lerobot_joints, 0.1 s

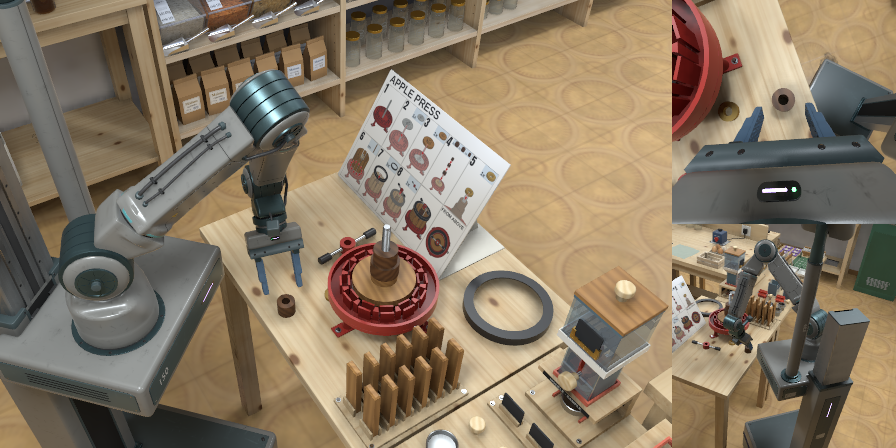R joints -27 49 41 131 -71 61 5, 287 234 839, 27 -42 -86, -85 -53 0, 60. Torso joints 550. Base. Camera 647 -653 1936, -19 69 -70, 97 26 0
{"j1.pos": -27.3, "j2.pos": 48.9, "j3.pos": 41.0, "j4.pos": 130.7, "j5.pos": -71.1, "j6.pos": 60.7, "j7.pos": 4.8, "grip.pos": 55, "t1.pos": 549.7, "forward.pos": 0.0, "left.pos": 0.0, "turn_left.pos": 0.0}

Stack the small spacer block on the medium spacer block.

{"j1.pos": -27.4, "j2.pos": 49.8, "j3.pos": 40.1, "j4.pos": 130.7, "j5.pos": -72.3, "j6.pos": 60.1, "j7.pos": 5.5, "grip.pos": 55, "t1.pos": 549.5, "forward.pos": -0.2, "left.pos": 0.0, "turn_left.pos": 0.0}
